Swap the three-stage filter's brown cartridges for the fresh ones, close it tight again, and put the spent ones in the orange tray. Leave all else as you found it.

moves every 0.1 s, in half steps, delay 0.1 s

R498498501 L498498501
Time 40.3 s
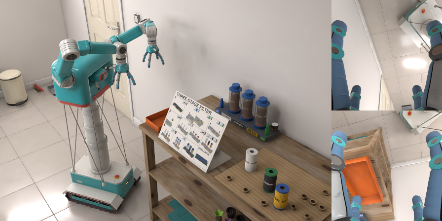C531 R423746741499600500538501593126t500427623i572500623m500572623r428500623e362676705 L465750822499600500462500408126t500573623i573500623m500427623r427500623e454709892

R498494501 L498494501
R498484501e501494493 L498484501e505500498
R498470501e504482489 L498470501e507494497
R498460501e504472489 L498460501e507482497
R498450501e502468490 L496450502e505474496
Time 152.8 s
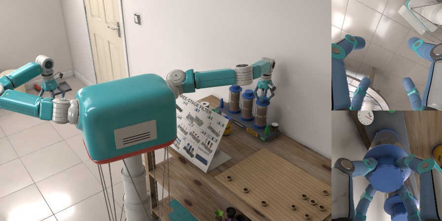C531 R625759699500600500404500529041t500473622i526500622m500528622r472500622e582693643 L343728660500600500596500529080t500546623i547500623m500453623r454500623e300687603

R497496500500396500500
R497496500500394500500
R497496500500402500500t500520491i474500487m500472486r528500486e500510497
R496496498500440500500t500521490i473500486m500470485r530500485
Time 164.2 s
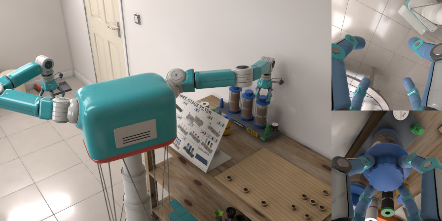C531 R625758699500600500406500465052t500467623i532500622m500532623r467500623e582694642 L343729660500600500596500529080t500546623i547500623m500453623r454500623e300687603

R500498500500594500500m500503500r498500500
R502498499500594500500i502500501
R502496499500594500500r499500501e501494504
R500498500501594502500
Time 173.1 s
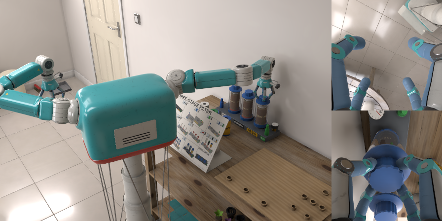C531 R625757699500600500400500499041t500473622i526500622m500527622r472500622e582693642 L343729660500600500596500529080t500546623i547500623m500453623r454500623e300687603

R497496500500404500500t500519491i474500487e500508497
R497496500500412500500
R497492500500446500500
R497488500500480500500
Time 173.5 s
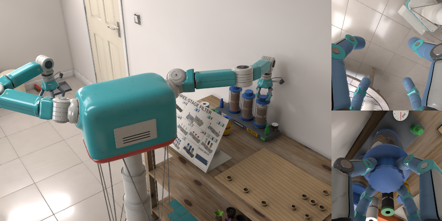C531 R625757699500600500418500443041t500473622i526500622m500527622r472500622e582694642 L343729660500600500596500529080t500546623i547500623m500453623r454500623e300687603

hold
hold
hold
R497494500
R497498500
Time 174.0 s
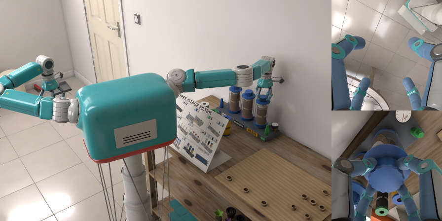C531 R625757700500600500419500442041t500473622i526500622m500527622r472500622e582694642 L343728660500600500596500529080t500546623i547500623m500453623r454500623e300687603

hold
hold
R497498500500498500500t500515494i479499491m499479491r522499491
Rt500505499i493500498m500492498r508500498
R497498500500502500500t500499500i501500500m500501500r499500500
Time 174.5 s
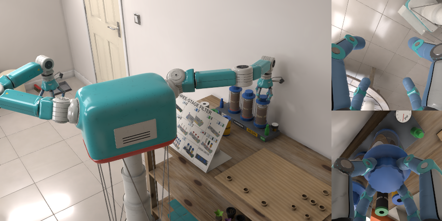C531 R625757700500600500419500441041t500473622i526500622m500527622r472500622e582694642 L343729660500600500596500529080t500546623i547500623m500453623r454500623e300687603

R497500500500512500500t500498500i502500500m500502500r498500500
R497500500501544502500t500497500i502500500m500503500r497500500
R499500498501576502500t500497500i503500500m500504500r496500500e501500502
R499498498500590500500t500495500i506500500m500505500r496500500
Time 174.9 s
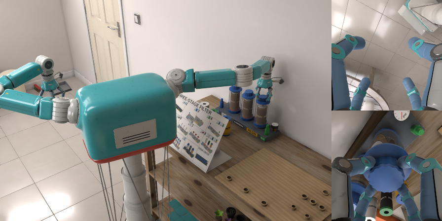C531 R625757700500600500408500461048t500469623i530500623m500530623r469500623e582693642 L343729660500600500596500529080t500546623i547500623m500453623r454500623e300687603

R499496498500592500500m500504500r497500500e500500497
R502496499498592501500m500503500r498500500
R502500499498586501500t500504500i496500500m500496500r504500500e498502501
R500500500500556500500i496500500
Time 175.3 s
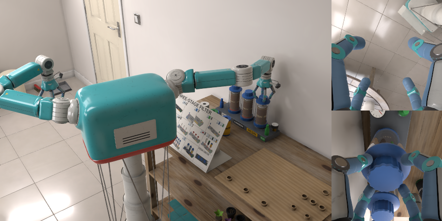C531 R625757700500600500404500528056t500465623i535500623m500535623r466500623e582693642 L343728660500600500596500529080t500546623i547500623m500453623r454500623e300687603

Rt500504500i496500500
R500496497500500500500t500504500i496500500m500496500r504500500
R502498499500492500500t500504500i496500500m500496500r504500500
R502498499500480500500t500505499i493500498m500493498r508500498
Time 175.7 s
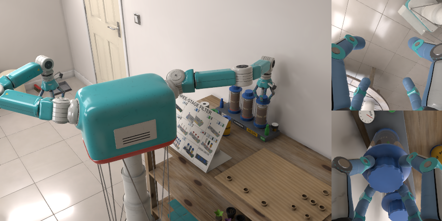C531 R625757700500600500409500542046t500470623i530500623m500529623r469500623e582693642 L343729660500600500596500529080t500546623i547500623m500453623r454500623e300687603

R499498498500464500500t500518492i475500489m500474488r527500488
R499498498500444500500t500529484i462500476m500461475r540500475
R500496500500430500500t500529484i463500476m500461475r540500474
R500496500500424500500t500527485i465500478m500463477r538500476e499506498
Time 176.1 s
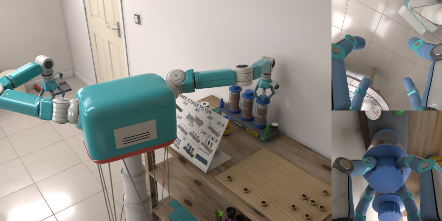C531 R625758699500600500401500510041t500472622i526500622m500527622r472500622e582693642 L343729660500600500596500529080t500546623i547500623m500453623r454500623e300687603

R500496500500426500500t500525487i466500480m500464479r537500478
R499496498500428500500i467500480m500465479r536500478
R499494498500432500500i467500481r536500479
R500490500502458499500
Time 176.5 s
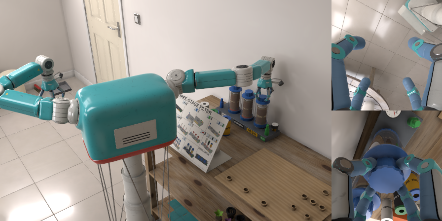C531 R625758699500600499410500456041t500473622i526500622m500527622r472500622e582694642 L343729660500600500596500529080t500546623i547500623m500453623r454500623e300687603

R500488500
R500490497e502504499
Re500506497
R500494500
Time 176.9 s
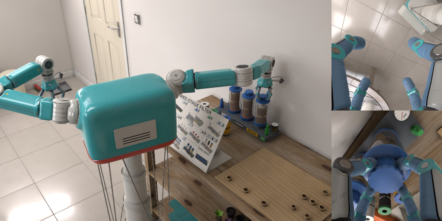C531 R625756699500600500416500445041t500472622i526500622m500527622r472500622e582694642 L343729660500600500596500529080t500546623i547500623m500453623r454500623e300687603

Rt500524488m499466480
R500494500
R500480500
R500462497
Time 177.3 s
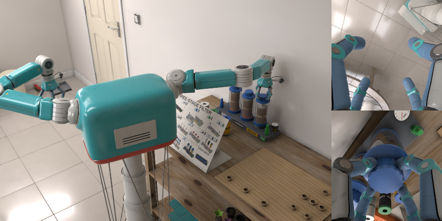C531 R625755700500600500416500446041t500472622i526500622m500527622r472500622e582693642 L343729660500600500596500529080t500546623i547500623m500453623r454500623e300687603

R499434498
R499412498e500476503
R500398500i468500482m499466480r534500480e499476508
R500396500e498474514
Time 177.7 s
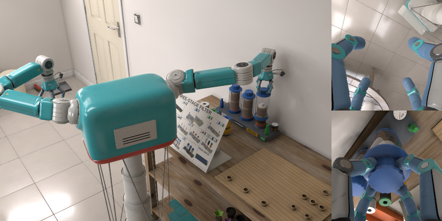C531 R625740700500600500416500446041t500473622i526500622m500527622r472500622e581689642 L343729660500600500596500529080t500546623i547500623m500453623r454500623e300687603

R499400498e498472517
R502408493e495468516
R512430473e494464502
R524454449t500523488e494472482
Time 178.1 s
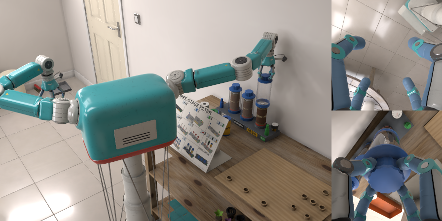C531 R625720699500600500416500446041t500473622i526500622m500527622r472500622e580682643 L343729660500600500596500529080t500546623i547500623m500453623r454500623e300687603

R534470426m499467480e494474469
R540482417e493480465
R538504421t500524488m499466480r535500480e498496464
R532528430e501512464
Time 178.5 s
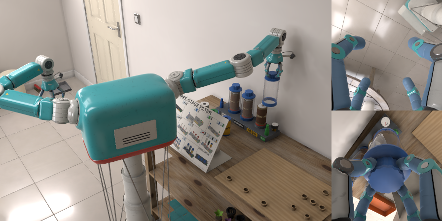C531 R633715683500600500416500446041t500473622i526500622m500527622r472500622e579678636 L343729660500600500596500529080t500546623i547500623m500453623r454500623e300687603

R528554441e503524465
R524574452
R520584460
R515588466
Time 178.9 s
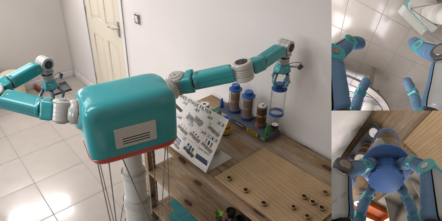C531 R639729671500600500416500446041t500473622i526500622m500527622r472500622e580684629 L343728660500600500596500529080t500546623i547500623m500453623r454500623e300687603

R512590473
R510592477
R508592481
R506592485
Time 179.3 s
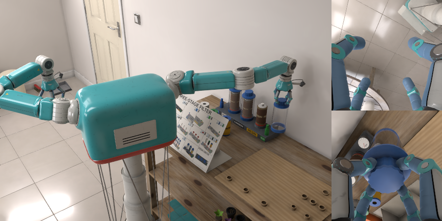C531 R641750665500600500416500446041t500473622i526500622m500527622r472500622e580693627 L343729660500600500596500529080t500546623i547500623m500453623r454500623e300687603

R504584489e502530506
R504570495
R502548499i468501482m499466480r535501479
R499530498t500518492i475501488m499473487r528501486
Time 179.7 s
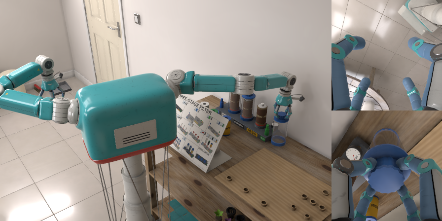C531 R642768664500600500416500446041t500473622i526500622m500527622r472500622e581699629 L343729660500600500596500529080t500546623i547500623m500453623r454500623e300687603

R499512498500498500500t500506498i491500497m500490497r510500497
Rt500499500i501500500m500501500r499500500
R500508497t500498500i502500500m500502500r498500500
Rt500498500i503500500m500503500r497500500
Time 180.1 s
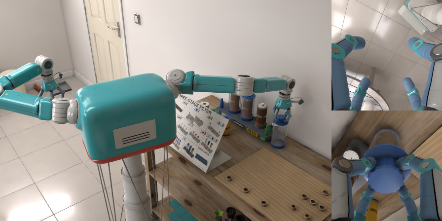C531 R642770664500600500417500445044t500471622i528500622m500528622r471500622e581700629 L343729660501600500596499529080t500546623i547500623m500453623r454500623e300687603

Rt500497500i503500500m500504500r497500500
Rt500494501i507500501m500507501r494500501
Rt500493501r493500501
Rt500496501i505500501r495500501
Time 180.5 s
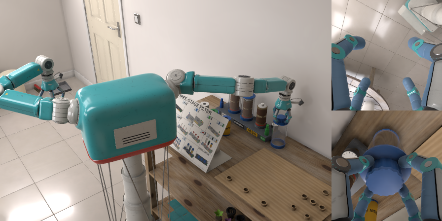C531 R642771663500600500417500445054t500466623i533500622m500533622r466500623e581700629 L343729660500600500596500529080t500546623i547500623m500453623r454500623e300687603

R500494500t500501500i501500500m500501500r500500501
R500484500t500502500r502500500
R500474500
R500462500
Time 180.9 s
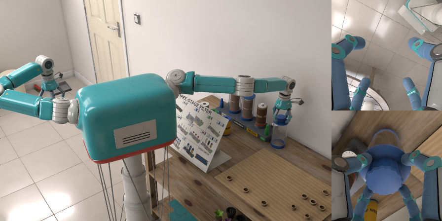C531 R642769663500600500416500445057t500465623i535500623m500535623r464500623e581699628 L343729660500600500596500529080t500546623i547500623m500453623r454500623e300687603

R498456504t500505500i496500501m500496501r505500500
R488462524t500512500i489500500m500489500r512500500
R478474547t500512500i489500500m500488500r512500500
R470482566t500504499i494500498m500493498r507500498
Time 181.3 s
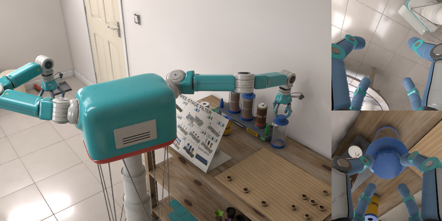C531 R641761667500600500417500445043t500472623i529500623m500529623r471500623e581694629 L343729660500600500596500529080t500546623i547500623m500453623r454500623e300687603

R465486577t500515493i477500490m500477490r523500489
R462490579t500503499i497500499m500497499r504500499
R462490579t500513495i484500493m500484493r517500493e501496532
R463492576t500495504i507500505m500507505r492500505
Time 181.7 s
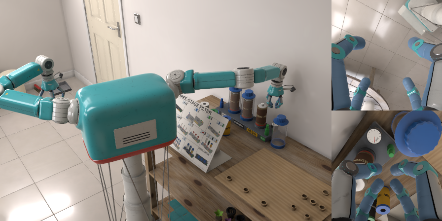C531 R633759684500600500417500445019t500483620i516500619m500515619r485500619e582691635 L343729660500600500596500529080t500546623i547500623m500453623r454500623e300687603

R466494574t500504499i492500498m500492498r507500498
R472496559t500493504i509500505m500509505r489500505
R480496540t500495502r492500503
R491498517m500509503
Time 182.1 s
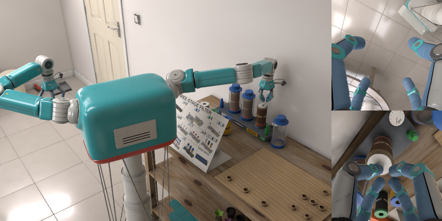C531 R626758698500600500417500445020t500482622i516500621m500515621r485500621e582690643 L343729660500600500596500529080t500546623i547500623m500453623r454500623e300687603

R498498504
hold
hold
R502518499
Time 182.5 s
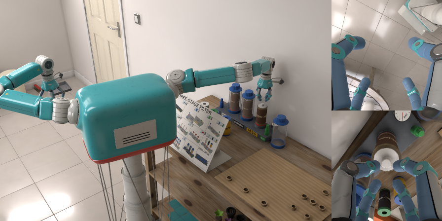C531 R625758700500600500417500445030t500478623i521500623m500522623r479500623e582690644 L343729660500600500596500529080t500546623i547500623m500453623r454500623e300687603

R502536499
R502536499
R500526500t500505500i496500500m500496500r504500500
R500518500i495500500m500490500r510500500e500510503
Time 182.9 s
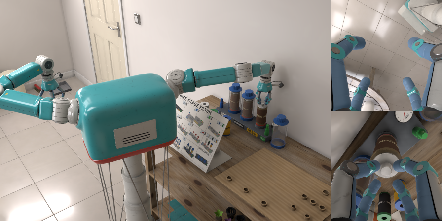C531 R625765699500600500416500445030t500479623i521500623m500522623r479500623e582691645 L343729660500600500596500529080t500546623i547500623m500453623r454500623e300687603

R499514498t500505500i495500500m500495500r505500500e500510500
Rt500505500i495500500m500495500r505500500e502510499
R500500500t500505500i495500500m500496500r504500500
Rt500506497i491500496m500490496r510500496
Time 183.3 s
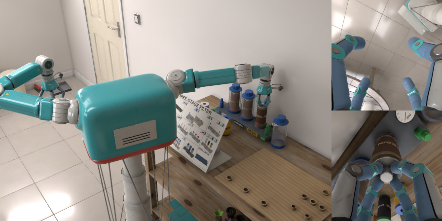C531 R625768700500600500417500445017t500485623i516500623m500515623r485500623e582693645 L343728660500600500596500529080t500546623i547500623m500453623r454500623e300687603

Rt500518488i474500482m500474482r526500482
Rt500525481i465500471m500464470r535500470
R502498499t500522485i469500476m500468475r531500475
R502494499t500522484i469500475m500468474r532500474
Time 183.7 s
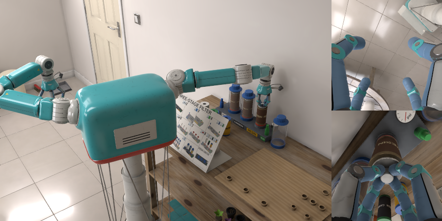C531 R625768700500600500417500445011t500488622i513500622m500512622r488500622e582693645 L343729660500600500596500529080t500546623i547500623m500453623r454500623e300687603

R500478500t500523484i468500474m500467473r533500473
R496460498m500467472
R471458495
R444462492
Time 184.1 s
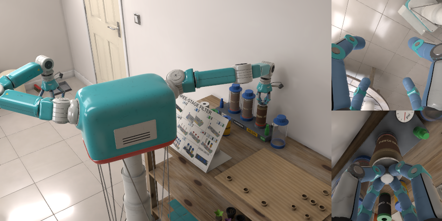C531 R624762699500600500417500445011t500488622i513500622m500512622r488500622e582690642 L343729660500600500596500529080t500546623i547500623m500453623r454500623e300687603

R423470491e493460455
R410480491500500500500e488442464
R401500492e485440477
R401518492e487458487
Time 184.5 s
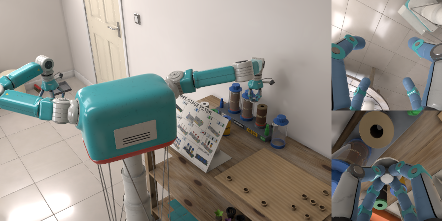C531 R606757698501600500417501445011t500488622i513500622m500512622r488500622e579679634 L343728660500600500596500529080t500546623i547500623m500453623r454500623e300687603

R406530492e491474492
R410536491e492476503
R413542491
R416546491
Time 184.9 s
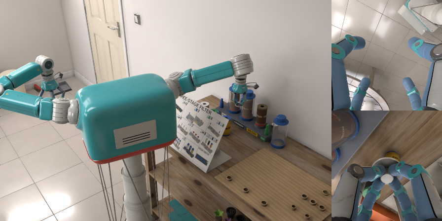C531 R586765696500600500417500445011t500488622i513500622m500512622r488500622e578674634 L343729660500600500596500529080t500546623i547500623m500453623r454500623e300687603

R432540494
R455532494
R479518496
R493504498
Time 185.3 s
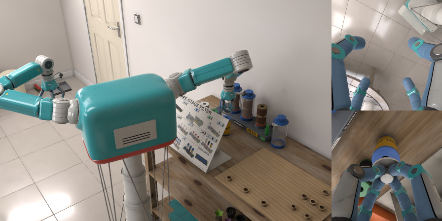C531 R573773694500600500417500445011t500488622i513500622m500512622r488500622e578674639 L343729660500600500596500529080t500546623i547500623m500453623r454500623e300687603

hold
hold
hold
hold
R501498502
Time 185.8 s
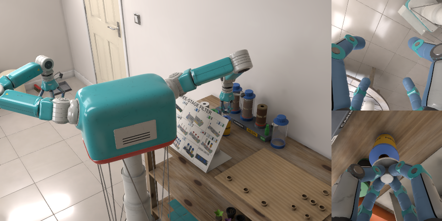C531 R572774694500600500417500445011t500488622i513500622m500512622r488500622e578674639 L343729660500600500596500529080t500546623i547500623m500453623r454500623e300687603

hold
R501498502
hold
hold
